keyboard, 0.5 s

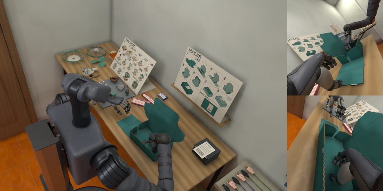R 167 1195 886, 0 100 -1, -21 1 98, 30, tips 14 22 124, 21 67 124, 4 67 124, -13 70 121, -28 73 109. L -25 1148 1117, 58 76 -29, -69 65 32, 47, tips 15 -16 125, 21 -78 125, 4 -78 125, -13 -78 122, -27 -80 109. Base. Camera 1211, 6 66 75, 100 -9 0

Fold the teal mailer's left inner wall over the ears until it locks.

R> x15 thumb 0 -1 1 index 0 1 0 middle 0 1 0 L> d6 f26 s9 k3 e3 l9 x1
